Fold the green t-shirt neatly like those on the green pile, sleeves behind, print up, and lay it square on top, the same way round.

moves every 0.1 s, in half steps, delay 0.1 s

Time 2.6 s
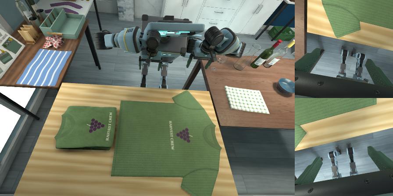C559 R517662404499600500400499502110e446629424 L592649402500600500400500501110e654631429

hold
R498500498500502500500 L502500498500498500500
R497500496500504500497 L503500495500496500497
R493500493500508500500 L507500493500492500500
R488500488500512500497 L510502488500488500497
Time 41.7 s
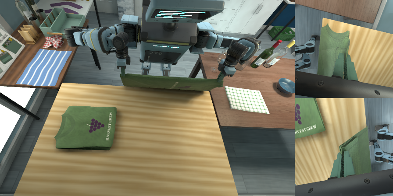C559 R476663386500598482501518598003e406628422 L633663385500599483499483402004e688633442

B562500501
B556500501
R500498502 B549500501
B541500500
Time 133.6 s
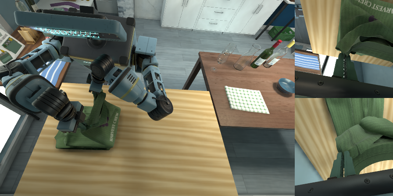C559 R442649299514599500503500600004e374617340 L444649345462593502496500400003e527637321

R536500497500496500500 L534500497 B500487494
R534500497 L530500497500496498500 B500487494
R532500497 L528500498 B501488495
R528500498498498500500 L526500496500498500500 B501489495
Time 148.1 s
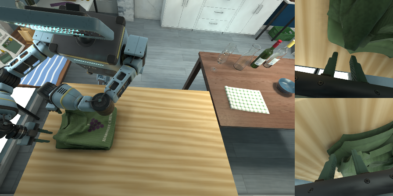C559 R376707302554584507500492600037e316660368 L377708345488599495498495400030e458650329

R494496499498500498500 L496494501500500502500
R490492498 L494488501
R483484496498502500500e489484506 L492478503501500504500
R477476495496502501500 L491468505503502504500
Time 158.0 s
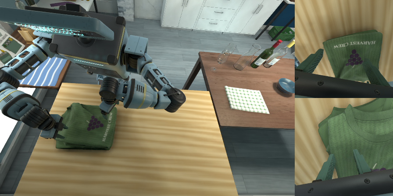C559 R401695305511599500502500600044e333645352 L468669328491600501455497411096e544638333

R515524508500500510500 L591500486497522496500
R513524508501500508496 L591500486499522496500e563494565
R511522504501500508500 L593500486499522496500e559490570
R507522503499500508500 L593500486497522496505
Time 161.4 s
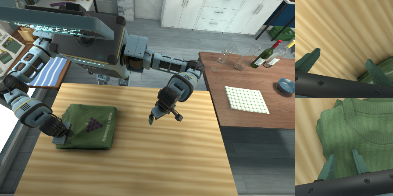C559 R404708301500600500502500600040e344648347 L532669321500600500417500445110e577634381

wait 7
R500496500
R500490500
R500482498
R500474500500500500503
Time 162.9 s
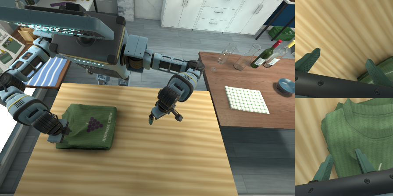C559 R404698301502600500502500600054e343644347 L532669321500600500417500445110e577634381

R483448505500500486500
R477450506500498486510
R473452506500500486500
R471452508500500486510
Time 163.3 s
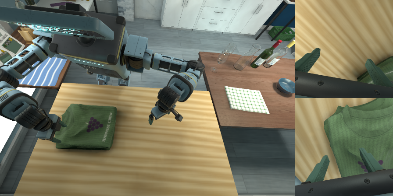C559 R400687302513599499502500600074e335641350 L532669321500600500417500445110e577634381

R469452509500500486500
R469452511500500486508
R471452510500500486500
R473454510500500486504
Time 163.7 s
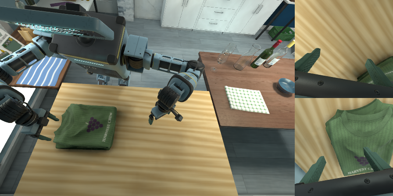C559 R393676304523597499502501600092e327639355 L532669321500600500417500445110e577634381

R474454512502500484500
R474454514502500484504
R474454516500500486500
R474456518500498486504
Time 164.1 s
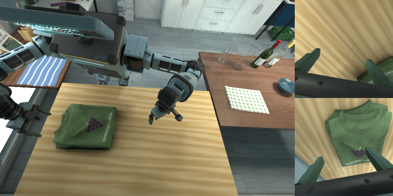C559 R388666307535594499503500600100e320638360 L532669321500600500417500445110e577634381

R474456518500498484500
R473456520500500484503
R473458520500500486500
R477462520500500488500e476490526
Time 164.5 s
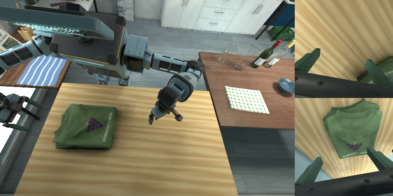C559 R382656311545589498502501600107e313637366 L532669321500600500417500445110e577634381

R480468517500500488500
R484474513500500490503
R489484508501500494500
R493492505
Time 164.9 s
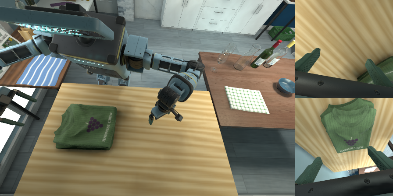C559 R378649314552585499502500600110e309636371 L532669321500600500417500445110e577634381

R496496503
hold
hold
hold
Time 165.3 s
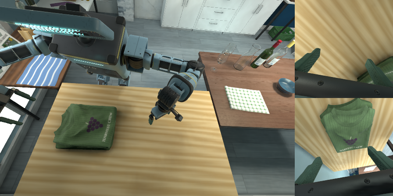C559 R377649315553585499502500600110e308635372 L532669321500600500417500445110e577634381

hold
hold
hold
hold
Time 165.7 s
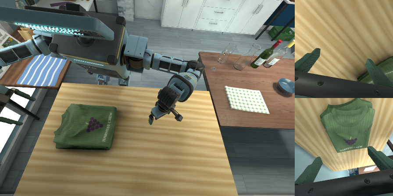C559 R377649315553585499502500600110e308635372 L532669321500600500417500445110e577634381

hold
hold
hold
hold
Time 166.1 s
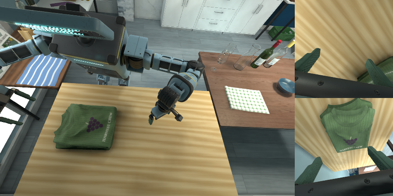C559 R377649315553585499502500600110e308635372 L532669321500600500417500445110e577634381

done
